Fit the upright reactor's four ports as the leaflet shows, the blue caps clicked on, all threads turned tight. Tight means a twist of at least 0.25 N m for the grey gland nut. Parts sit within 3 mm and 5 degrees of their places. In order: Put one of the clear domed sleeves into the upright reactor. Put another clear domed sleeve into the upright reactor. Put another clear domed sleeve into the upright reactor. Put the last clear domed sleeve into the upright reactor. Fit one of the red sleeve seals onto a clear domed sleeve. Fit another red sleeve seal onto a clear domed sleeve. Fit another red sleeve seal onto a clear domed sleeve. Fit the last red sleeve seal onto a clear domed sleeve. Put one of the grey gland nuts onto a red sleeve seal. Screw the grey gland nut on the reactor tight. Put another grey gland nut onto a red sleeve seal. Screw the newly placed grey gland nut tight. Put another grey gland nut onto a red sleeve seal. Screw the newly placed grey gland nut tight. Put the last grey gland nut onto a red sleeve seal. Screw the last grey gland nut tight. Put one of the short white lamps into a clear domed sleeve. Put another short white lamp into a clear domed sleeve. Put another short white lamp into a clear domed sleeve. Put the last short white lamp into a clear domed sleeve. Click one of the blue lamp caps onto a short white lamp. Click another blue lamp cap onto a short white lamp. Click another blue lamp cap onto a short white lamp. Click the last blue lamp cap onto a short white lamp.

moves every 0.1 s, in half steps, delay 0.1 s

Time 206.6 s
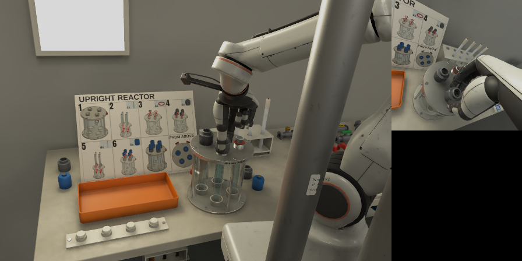C525 R530606457500600500528500596032t521539676i535592678m509592677r486561580l469560572e600505361

R498500501499598498500
R499500498499598498500i497481494
R498500501499600498500
R498500501497600499500
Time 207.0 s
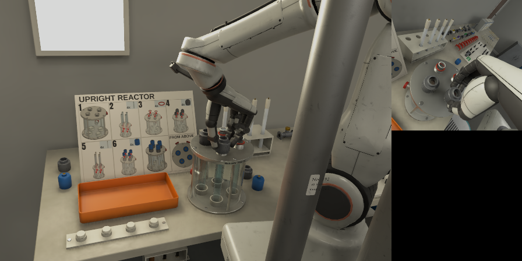C525 R530607457500600501590500544032t521539676i534592678m509592677r486561580l469560572e577500380

R500500500498598501500
R500500500498598501500
R500500500498596501500
R500500500498598501500
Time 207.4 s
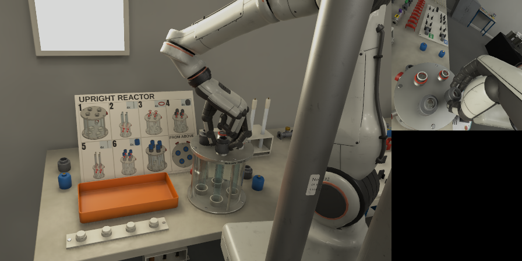C525 R529607457500600501596500471032t521539676i534592678m509592677r486561580l469560572e564502394

R501500502498598501500
R501500502497598504500
R501500502499598503500
R503500501499598503500
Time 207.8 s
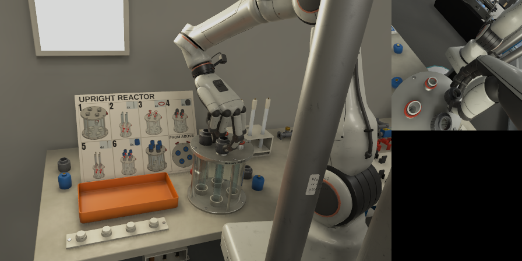C525 R529607457501600500558500418032t521539676i534592678m509592677r486561580l469560572e561505402

R503500501500596504500
R503500501502590504500
R502500499501556502500
R502500499499518503500
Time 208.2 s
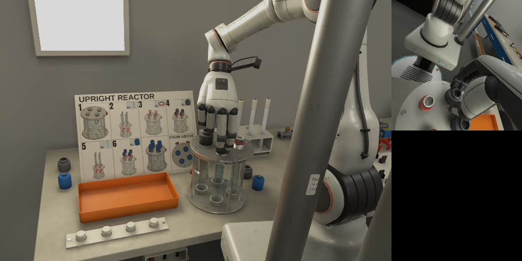C525 R529607457501600500493500400032t521539676i534592678m509592677r486561580l469560572e566505405

hold
hold
R500500500501502502500t502516496i498490497m500494498
Rt499500500i500499500m500499500
